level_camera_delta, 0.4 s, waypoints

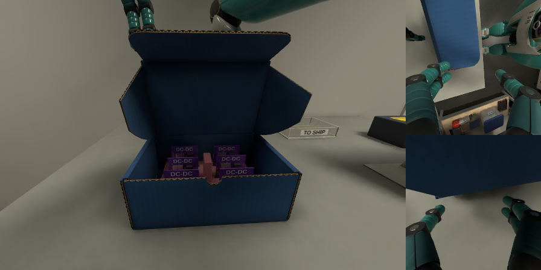R 51 110 356, 0 97 -25, -100 1 5, 106, tips 0 -62 145, 12 60 147, -12 61 146. L -99 -63 229, 15 94 -30, -12 -29 -95, 83, tips 0 51 145, 12 -50 147, -12 -50 147. Base. Head 0 22. Camera 1068, 0 37 93, 100 0 0

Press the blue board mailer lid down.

R499499501500500500501t500500500i500500501m500500501 L543533515487484505499t500500500i500500500m500500500 B500500500
